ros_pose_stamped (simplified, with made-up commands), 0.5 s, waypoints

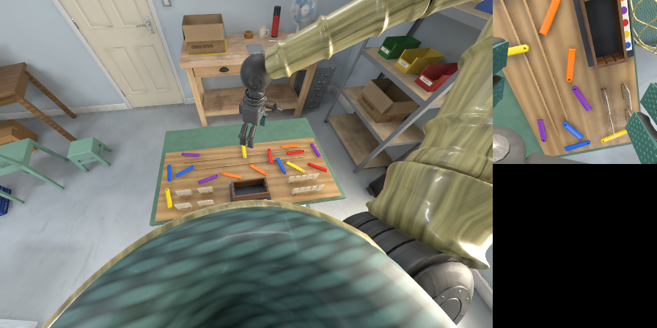R 539 -159 385, 0 0 -100, -78 62 0, 112. Base. Head -15 57. Camera 119 -19 848, 53 -14 -83, -26 -97 0
pose: {position: {x: 0.5385, y: -0.1594, z: 0.3853}, orientation: {x: -0.434, y: 0.901, z: 0.002, w: 0.000}}
gripper: {position: 0.1119}
base: {forward: 0.0000, left: 0.0000, turn_left: 0.000}
head: {pan: -0.264, tilt: 0.987}

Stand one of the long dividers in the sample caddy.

pose: {position: {x: 0.5176, y: -0.2816, z: 0.2838}, orientation: {x: -0.558, y: 0.830, z: -0.003, w: -0.002}}
gripper: {position: 0.0697}
base: {forward: 0.0003, left: 0.0000, turn_left: 0.000}
